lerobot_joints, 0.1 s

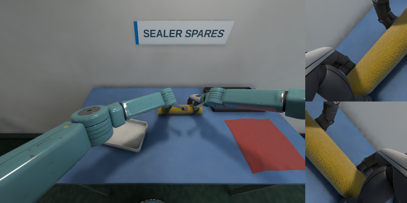R joints 92 40 -116 84 50 -34 62, 604 -232 817, 0 0 -100, 98 18 0, 44, tips 16 15 124, 21 75 125, 4 73 125. L joints 73 -9 -84 50 31 -61 63, 601 -85 816, 0 0 -100, -99 13 0, 45, tips 16 -16 124, 21 -76 125, 5 -75 125. Torso joints 290. Base. Head 0 46. Camera 156 0 1347, 70 0 -72, 0 -100 0
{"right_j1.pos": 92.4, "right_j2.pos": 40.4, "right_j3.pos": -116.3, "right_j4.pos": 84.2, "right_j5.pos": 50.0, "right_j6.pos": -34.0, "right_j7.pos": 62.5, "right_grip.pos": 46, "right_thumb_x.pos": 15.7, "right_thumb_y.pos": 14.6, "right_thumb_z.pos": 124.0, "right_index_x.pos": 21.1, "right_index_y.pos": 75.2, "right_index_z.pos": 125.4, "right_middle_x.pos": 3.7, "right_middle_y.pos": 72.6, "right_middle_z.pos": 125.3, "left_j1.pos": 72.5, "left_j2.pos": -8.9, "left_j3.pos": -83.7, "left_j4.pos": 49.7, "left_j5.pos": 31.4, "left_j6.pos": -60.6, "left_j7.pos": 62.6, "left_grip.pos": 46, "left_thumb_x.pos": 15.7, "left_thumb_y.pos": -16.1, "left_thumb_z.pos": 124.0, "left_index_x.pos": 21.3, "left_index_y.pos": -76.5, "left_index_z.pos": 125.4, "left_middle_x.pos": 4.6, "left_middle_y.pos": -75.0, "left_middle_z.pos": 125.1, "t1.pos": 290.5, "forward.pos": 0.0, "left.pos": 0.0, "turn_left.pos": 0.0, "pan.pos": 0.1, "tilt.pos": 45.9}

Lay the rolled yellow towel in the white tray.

{"right_j1.pos": 92.5, "right_j2.pos": 40.5, "right_j3.pos": -116.3, "right_j4.pos": 84.4, "right_j5.pos": 50.0, "right_j6.pos": -34.1, "right_j7.pos": 62.5, "right_grip.pos": 31, "right_thumb_x.pos": 16.4, "right_thumb_y.pos": 28.1, "right_thumb_z.pos": 122.2, "right_index_x.pos": 21.1, "right_index_y.pos": 66.0, "right_index_z.pos": 123.6, "right_middle_x.pos": 3.8, "right_middle_y.pos": 66.2, "right_middle_z.pos": 123.5, "left_j1.pos": 72.6, "left_j2.pos": -8.6, "left_j3.pos": -83.7, "left_j4.pos": 50.4, "left_j5.pos": 31.4, "left_j6.pos": -61.1, "left_j7.pos": 62.8, "left_grip.pos": 31, "left_thumb_x.pos": 16.4, "left_thumb_y.pos": -28.5, "left_thumb_z.pos": 122.5, "left_index_x.pos": 20.9, "left_index_y.pos": -68.4, "left_index_z.pos": 123.9, "left_middle_x.pos": 4.6, "left_middle_y.pos": -69.2, "left_middle_z.pos": 123.6, "t1.pos": 290.6, "forward.pos": -0.1, "left.pos": -0.3, "turn_left.pos": 0.0, "pan.pos": 0.1, "tilt.pos": 46.0}
